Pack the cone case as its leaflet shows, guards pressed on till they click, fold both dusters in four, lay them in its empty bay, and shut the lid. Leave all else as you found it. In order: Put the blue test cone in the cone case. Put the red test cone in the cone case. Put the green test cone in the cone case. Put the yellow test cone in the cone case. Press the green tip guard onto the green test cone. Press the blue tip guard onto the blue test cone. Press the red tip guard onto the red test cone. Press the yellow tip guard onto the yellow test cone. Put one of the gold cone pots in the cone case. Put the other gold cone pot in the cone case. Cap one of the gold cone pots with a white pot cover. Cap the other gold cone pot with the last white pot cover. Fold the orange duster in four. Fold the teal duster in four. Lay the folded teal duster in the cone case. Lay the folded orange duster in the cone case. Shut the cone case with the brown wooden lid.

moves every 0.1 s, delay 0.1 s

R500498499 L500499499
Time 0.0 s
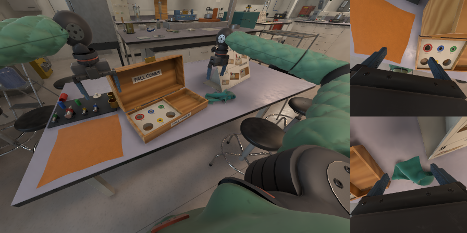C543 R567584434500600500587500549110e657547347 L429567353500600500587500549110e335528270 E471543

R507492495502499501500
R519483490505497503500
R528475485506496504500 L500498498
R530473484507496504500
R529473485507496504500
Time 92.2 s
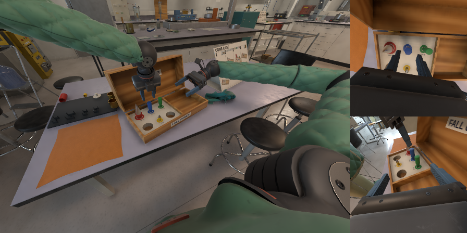C543 R509581388417536457454500589110e660550343 L468583372487596523587500549042e380480292 E471543

hold
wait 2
L490496490500500500505e495499495
L480493481500500500513e485496485
L469490472e474496476
L463490468500500500508e468498471
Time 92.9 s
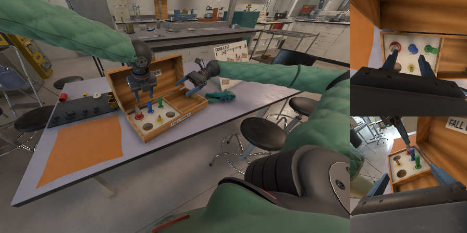C543 R509581388417536457454500589110e660550343 L462581365487596523587500549055e374477285 E471543

L459490465e465498466
L458490467500500500505e466500464
L456491471499500500500e465504463
L453493478e465510465
L450496485498500499500e466514467
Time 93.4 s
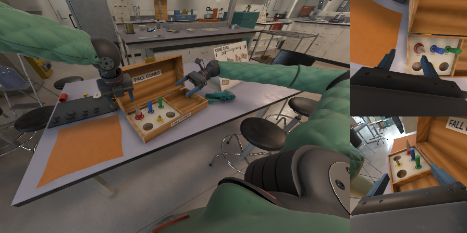C543 R509581388417536457454500589110e660550343 L440577351488597523587499549068e355477263 E471543

L448497491497500499500e469516470
L447499496496500499500e472518474
L448500500497499499503e475519477
L448500502497499498500e477519479
L448500502497500498500e479519480
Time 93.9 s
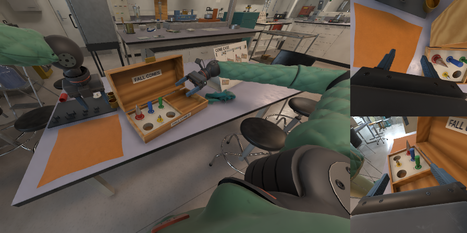C543 R509581389417536457454500589110e661550343 L413577349491598518587499549069e340485247 E471543

L446501505496500498500e482519483
L448502507497500499500
L450502511497500499500
L450502514497501499500
L452504518497501499500e494515506
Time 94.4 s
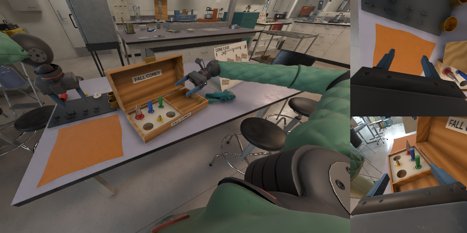C543 R510581389417536457454500589110e661550343 L387578354494599512587499548071e332494238 E471543

L452505520497501499500e496514510
L455505522497501499500e498514515
L455506524497501498500e499516518
L455505525497500499500e501515520
L455505524497500499500e502516522
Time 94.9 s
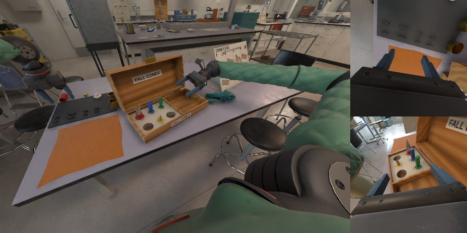C543 R510581389417536457454500589110e661550343 L363582366498600505588500547071e331501243 E471543

L455505524498501499500e503516524
L456505524498501499500e504516526
L462504521498501499500e505514525
L471502515
L484501508499500500500
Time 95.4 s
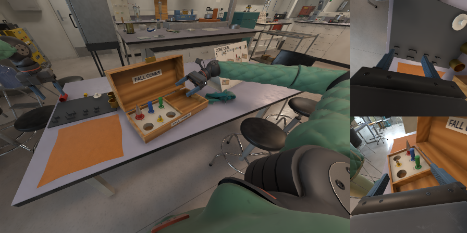C543 R510581388417536457454500589110e661550343 L343585377500600501589499546071e332507251 E471543

L494499502
hold
hold
hold
L499499498 B500501499
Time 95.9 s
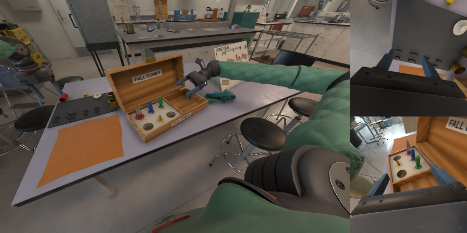C543 R510581388417536457454500589110e661550343 L341585378500600500589500546071e332508252 E471543

R498498499 L499499496 B501501498
R497498499500499500500 L498499493501499500500 B501502496
R496498499500498500500 L497499492 B501504494
R495499499 L496498490500498500500 B502505491
R494498499501498500500 L494498488 B503506490
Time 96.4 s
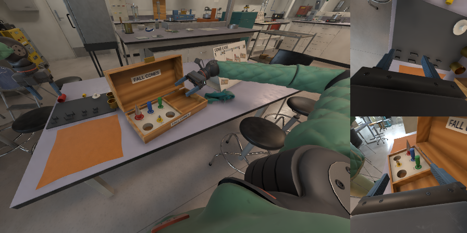C543 R508581389418536456453500588110e660550345 L340585375500600501588500547071e330508249 E471543

R494499500500498500500 L494499486500498500500 B503507489
R493499500500497500500e487491514 L494499484500497500500 B503508487
R492498499500497500500e487492515 L494498482500497500500e497500492 B503509485
R491497500500497500500 L493498481500497500500e496500491 B504510483
R491499499500497500500 L493499480500496500500e495502489 B504511482
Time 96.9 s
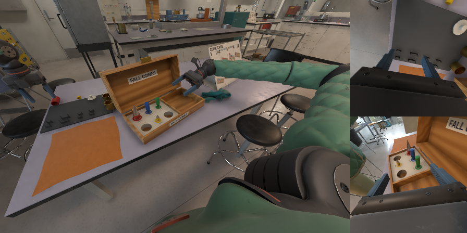C543 R505581389420536452448500586110e656547349 L337585367500600501586500551071e328507242 E471543

R489499500501496500500 L492499478500496500500e495502488 B505512481
R488499499501496500500 L492500476500496499500 B505512480
R488498499500496500500 L492498475500496499500 B506513479
R489498499500496500500 L493499474500496500500 B506514477
R487498499500495500500 L492498473500495500500 B506514476
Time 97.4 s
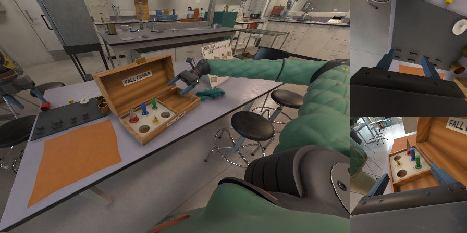C543 R499581389423536446443500582110e650545355 L334585356500600501582500558071e324508230 E471543

R487499499500495500500 L493499472500495500500 B506514476
R487499499500495500500 L493498471500495500500e495502480 B506515475
R486498498500496500500 L493499471500496500500e496501480 B506515475
R486498498500495500500 L494498470500495500500 B506515475
R486498498500495500500 L494499469500495500500 B506515475
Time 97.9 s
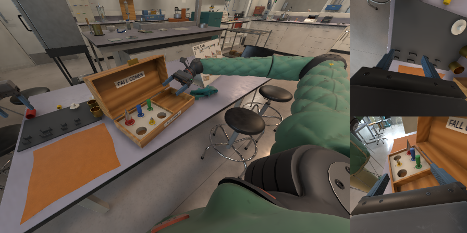C543 R492581389428535440436500576110e642543363 L330585342499600501576500565071e322509216 E471543

R486498498500495499500 L495499470500495500500 B506516474
R486499497500495499500 L496500469499495499500 B507516473
R487499497500495500500 L496499470499495499500e497505479 B507515475
R487499497500495500500 L496498470500495500500e498504478 B506515475
R488498497501496500500 L498498471500496500500 B506515476
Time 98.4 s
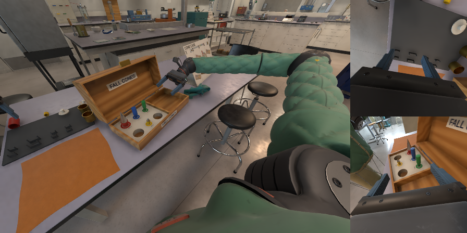C543 R486581388434536433429501570110e634541369 L328585327500600501570500571071e320512201 E471543

R488498496501496500500 L499498471500495500500 B506515475
R488498497500496500500 L498499473500495500500 B506514476
R488499497500495500500 L499500474500496500500 B506514477
R489499497500496500500 L499499474500496500500 B506513478
R490499497500496500500e483505511 L500499475500496500500e500506483 B505512479
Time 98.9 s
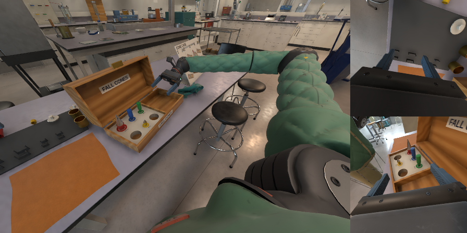C543 R479581387440536429424500565110e627541374 L328585313500600501565500576071e319518186 E471543

R491498496500496501500 L501498477500496500500 B504511481
R493498496500496501500 L502497479500497500500 B504511483
R493499497500497500500 L501498481499497500500 B504510484
R493499498500498500500 L501499483499497500500 B504509485
R494499498500498500500 L501499485500497500500 B503508486
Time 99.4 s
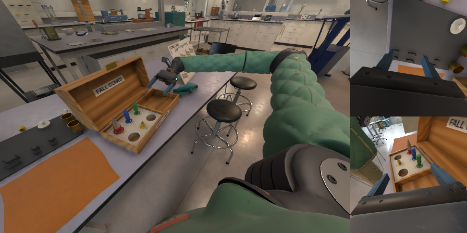C543 R475581386444536425420500560110e621542378 L328585303500600500560500580071e320522176 E471543

R495499498500498500500 L502498486 B503507488
R496498497500498500500 L502498488500498500500 B503506490
R497499498500498500500 L501499490 B502505492
R498499498 L501499492 B501504493
R499499498 L502498494500499500500 B501503495
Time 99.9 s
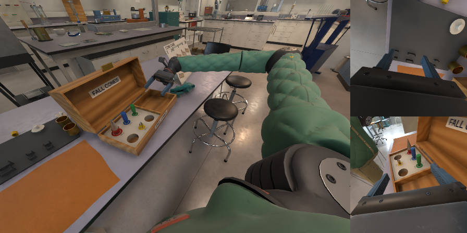C543 R472581385447536424418500557110e618542379 L328586297500600501557500582071e320526170 E471543

hold
L501498498
R501499500 L501498499
hold
hold
hold
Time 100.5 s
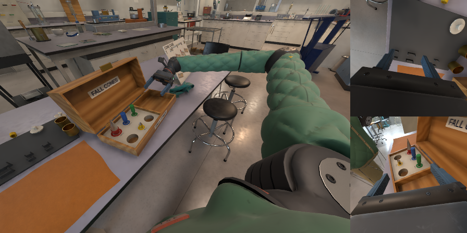C543 R472581385447536424418500557110e618542380 L328585297500600500557500582071e320526170 E471543

L490501504498500497497e497501514
L478503508495500493500e494506523
L466507513492500489500
L459508515491500487497
L457508517491500487500
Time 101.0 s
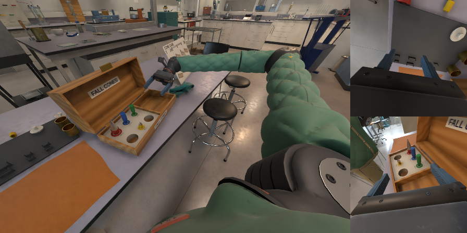C543 R472581385447536424418500557110e618542380 L316588301514599491557500582065e318527180 E471543

L456508517490500487500
L457508516490500487500
L457509516491500487497e499497562
L457513517491500487500
L462516516491500488500
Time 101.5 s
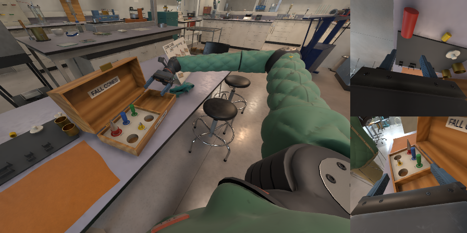C543 R472581385447536424418500557110e618542379 L293594310537589475557499582062e317525205 E471543

L469520513492500490500
L478518510494500493500
L489510504
hold
L501497498
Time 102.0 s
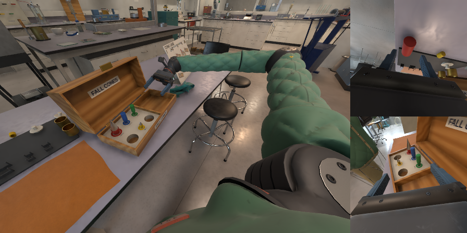C543 R473581384447536424418500557110e619541379 L283601314548582468556500583062e318531222 E471543

hold
L501499500500500500500
hold
L502502499500500500497
L504506497
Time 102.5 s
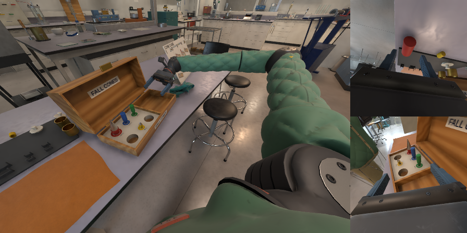C543 R472581385447536424418500557110e618542379 L283602314547582468556500583062e317531222 E471543

L505510495500500500495
L506511495e500505508
L506511496
L506511496
L506512495500500500495
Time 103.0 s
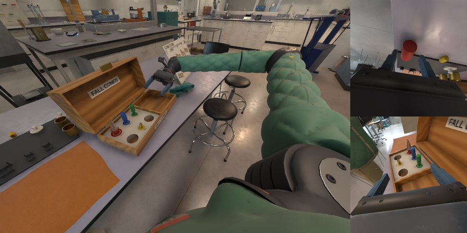C543 R472581385446536424418500557110e618542379 L285609312547582468557500583057e317533220 E471543

L505511495
L504508496
L503504497
L502500499
hold
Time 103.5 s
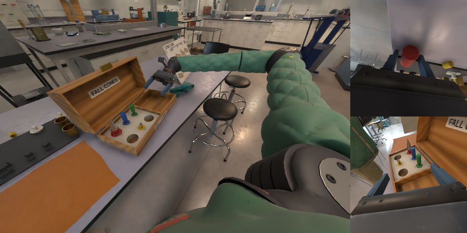C543 R472581385447536424418500557110e618542379 L286613311548582468556500583052e316535218 E471543

L501498500500501500460
L501498499500501500460
L501498499500500500460
L501497499500500500490
L501497500500500500490
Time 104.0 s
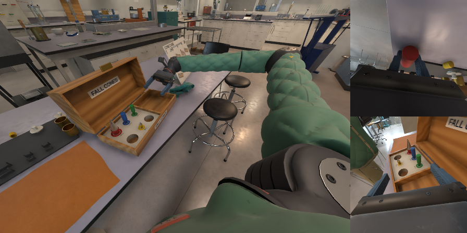C543 R472581385447536424418500557110e618542379 L286613311548582467557500582035e316535219 E471543

L501498500500500500490
hold
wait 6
L502497500
L503497501
hold
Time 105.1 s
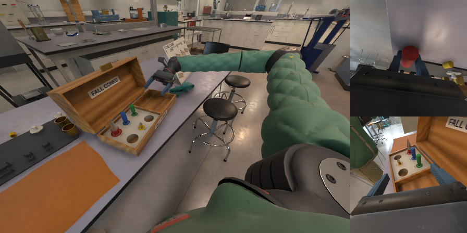C543 R472581385447536424418500557110e618542379 L287613311548582467557500582035e316535219 E471543

hold
hold
L501486499
L502472498e502491506
L510460495e502485497
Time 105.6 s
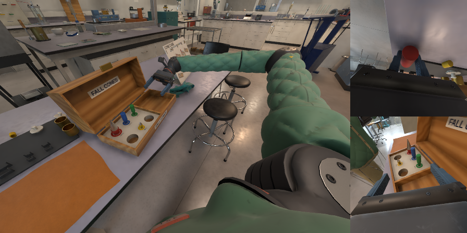C543 R472581385447536424418500557110e618542379 L287610311548582467557500582035e317532218 E471543

L521457491e501485488
L531458488500500501500e500487481
L536464487e501488478
L542472489501499502500e501490478
L546480492502499503500
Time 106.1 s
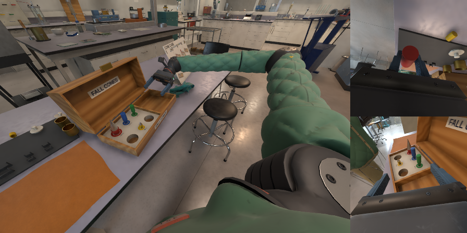C543 R472581385446536424418500557110e618542379 L300591306546583468557500582035e317525204 E471543

L550484494503499504500
L551487494504499505500
L551489495504499505500e501497485
L551490495504499505500e502494490
L552491496504499505500e502494492
